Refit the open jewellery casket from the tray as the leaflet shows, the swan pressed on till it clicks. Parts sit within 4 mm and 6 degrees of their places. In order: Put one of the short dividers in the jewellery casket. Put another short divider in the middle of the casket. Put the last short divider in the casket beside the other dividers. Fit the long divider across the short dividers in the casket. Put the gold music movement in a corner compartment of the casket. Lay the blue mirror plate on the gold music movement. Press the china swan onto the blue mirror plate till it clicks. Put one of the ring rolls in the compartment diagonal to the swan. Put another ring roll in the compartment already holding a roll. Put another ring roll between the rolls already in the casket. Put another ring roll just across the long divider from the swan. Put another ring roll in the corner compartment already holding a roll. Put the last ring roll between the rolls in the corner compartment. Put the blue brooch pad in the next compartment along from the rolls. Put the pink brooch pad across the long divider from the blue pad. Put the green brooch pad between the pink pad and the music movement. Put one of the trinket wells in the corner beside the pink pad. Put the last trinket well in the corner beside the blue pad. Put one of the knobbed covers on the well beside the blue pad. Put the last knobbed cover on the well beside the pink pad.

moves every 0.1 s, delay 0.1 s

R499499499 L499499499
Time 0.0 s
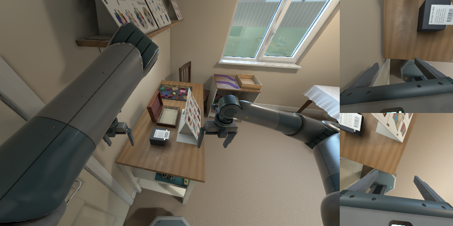C542 R556637335500600500600500501128e635583308 L427655349500600500600500501128e478522328 E499542

E491502
E467507
E434514
E402520
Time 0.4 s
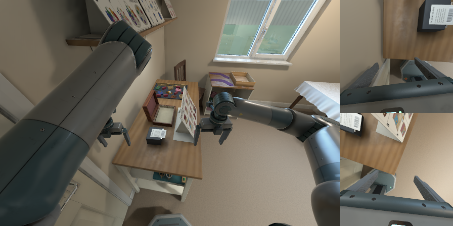C543 R548637339500600500600500509128e629583318 L419654343500600500600500508128e471522326 E495543

E380525
E372527
E380525
L500500498 E403520
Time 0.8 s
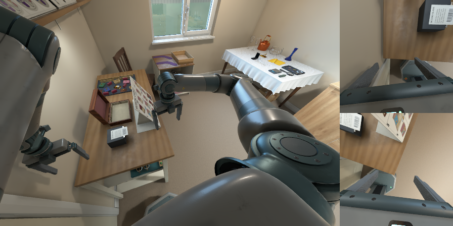C549 R490635349500600500583500556128e571581370 L375652290500600500583500556128e429520301 E466549

E438513
hold
hold
hold
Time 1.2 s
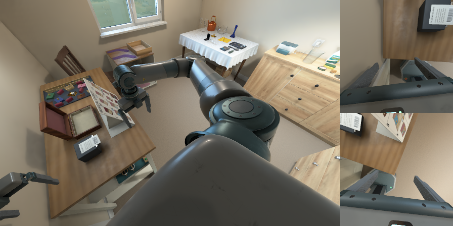C552 R459634343500600500565500576128e531580384 L364651254500600500565500576128e413519279 E450552

hold
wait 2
R508498507501502500500
R517498517501505500500
R532497533500509500500
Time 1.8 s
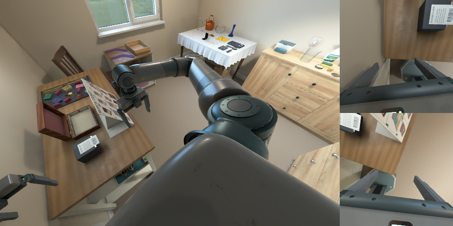C552 R460634345500600500566500575128e534579385 L364652253500600500564500577128e413519279 E450552

R545496544500512500500
R556496550500514500500
R563495550500516500500
R567495546500517500500
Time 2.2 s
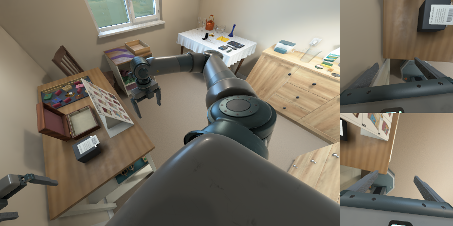C552 R474633359500600500575500566128e551575384 L364651253500600500564500577128e413519278 E450552

R570494542501517500500
R574495535501517499500
R577495530501518499500
R580495523501518499500
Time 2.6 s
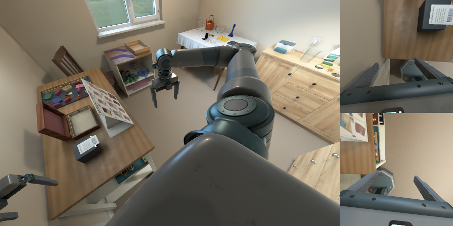C552 R498632373500600500587500549128e580565378 L364651253500600500564500577128e412519278 E450552

R582494517501518500500
R583494510500517500500
R583494505500516500500e558455445
R578495499500515499500e551462445
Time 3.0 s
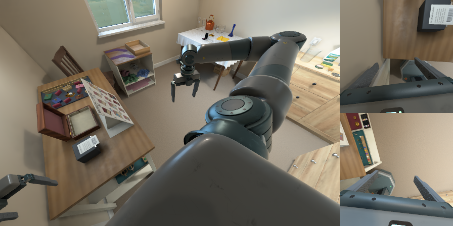C552 R526631379500600500595500530128e605550362 L363651253500600500564500577128e412519278 E450552

R570496495500514499500
R554497493500511499500
R538497494500507500500
R521498496
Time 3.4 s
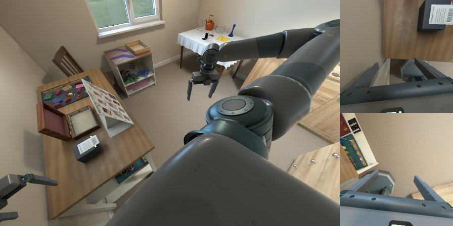C552 R548630379500600500599500515128e620538344 L363651253500600500564500577128e411519279 E450552

hold
R503499498500501499500
hold
hold
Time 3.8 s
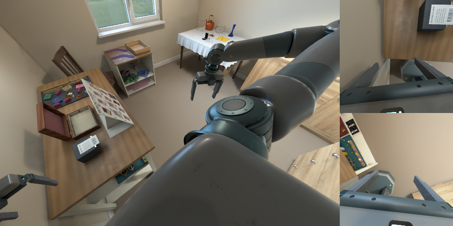C552 R552630378500600500599500513128e623535340 L363652253500600500564500577128e411520279 E450552

hold
B500499501
B499495505
B497488510
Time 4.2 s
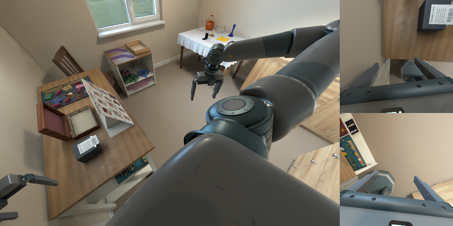C552 R552629378500600500599500513128e623535340 L363652253500600500564500577128e412520279 E450552

B496482515
B495476520
B494471525
B493465529
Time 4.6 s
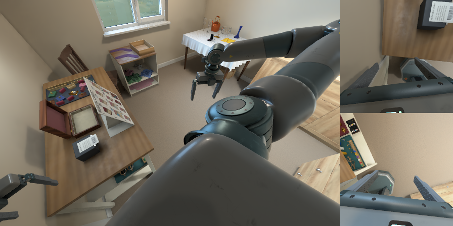C552 R552630379500600500599500513128e624535340 L364651254500600500564500577128e412519279 E450552

B492461533
B491456538
B491452542
B491447544
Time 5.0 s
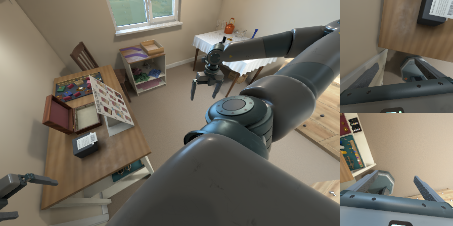C552 R552629379500600500599500513128e623535337 L363652254500600500564500577128e411520279 E450552

B490444547
B489441550
B489439552
B489438553
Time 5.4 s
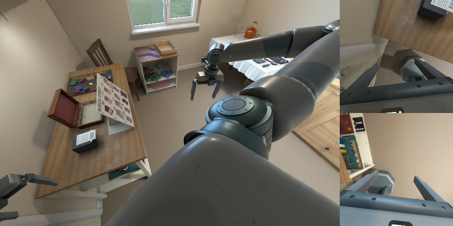C552 R552630379500600500599500513128e623535340 L363651253500600500564500577128e412520279 E450552

B489437554
B488436554
B488435555
B489436554
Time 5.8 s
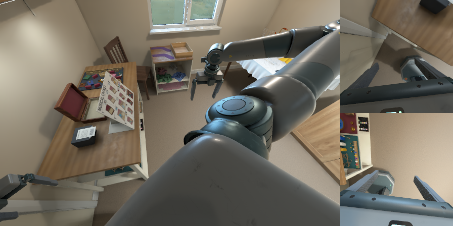C552 R552630379500600500599500513128e623535336 L363652253500600500564500577128e410520279 E450552

B489438553
B489440551
B489442550
B490445547
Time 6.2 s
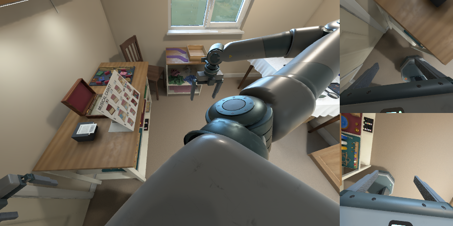C552 R552630378500600500599500513128e622535336 L363651253500600500564500577128e409520278 E450552

B491448544
B491452541
B491456537
B492461533
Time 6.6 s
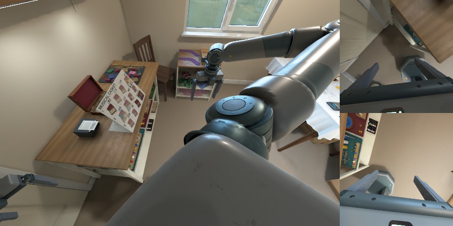C552 R552630378500600500599500513128e622535337 L363651253500600500564500577128e410520278 E450552

B493466529
B494472525
B495477520
B497483514
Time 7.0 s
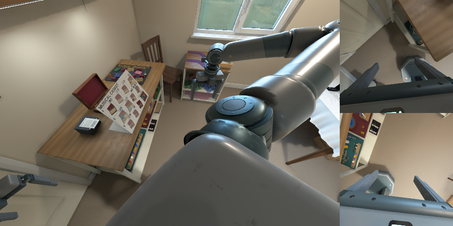C552 R552630378500600500599500513128e622535338 L363651253500600500564500577128e410520278 E450552

B498489509
hold
B500498502
B500496503
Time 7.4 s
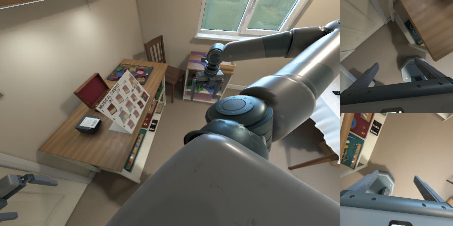C552 R552630378500600500599500513128e623535340 L363651253500600500564500577128e411520278 E450552

B499491506
B499487509
B500484511
B500480514
